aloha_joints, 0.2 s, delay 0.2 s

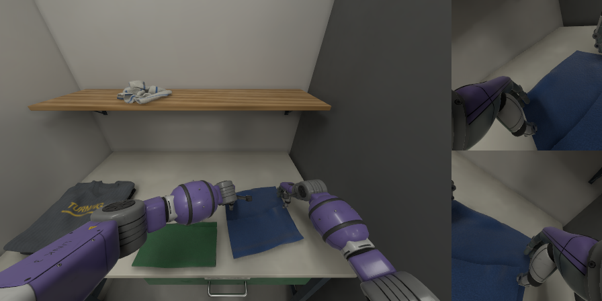R joints 33 26 -18 73 29 -54 8, 546 -265 857, 0 6 -100, 100 3 1, 44, tips 15 18 124, 20 76 126, 4 76 125, -12 77 122. L joints 64 11 -86 66 24 -56 75, 537 -26 856, 1 -5 -100, -100 1 -1, 44, tips 15 -17 124, 21 -76 125, 4 -76 125, -13 -77 122. Torso joints 539. Base. Head 0 34. Camera 93 0 1452, 83 0 -56, 0 -100 0
[1.111, 0.184, -1.505, 1.149, 0.413, -0.975, 1.303, 0.46, 0.015, -0.017, 0.124, 0.021, -0.076, 0.125, 0.004, -0.076, 0.125, -0.013, -0.077, 0.122, 0.577, 0.452, -0.322, 1.267, 0.509, -0.948, 0.138, 0.46, 0.015, 0.018, 0.124, 0.020, 0.076, 0.126, 0.004, 0.076, 0.125, -0.012, 0.077, 0.122, 0.539, 0.000, 0.000, 0.000, -0.001, 0.599]

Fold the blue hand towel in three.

[1.151, 0.004, -1.471, 0.744, 0.505, -0.818, 1.130, 0.46, 0.015, -0.017, 0.124, 0.021, -0.076, 0.125, 0.004, -0.076, 0.125, -0.013, -0.077, 0.122, 0.788, 0.363, -0.362, 0.912, 0.520, -0.833, 0.018, 0.46, 0.015, 0.017, 0.124, 0.020, 0.076, 0.126, 0.004, 0.076, 0.125, -0.012, 0.077, 0.122, 0.539, 0.000, 0.000, 0.000, -0.003, 0.598]
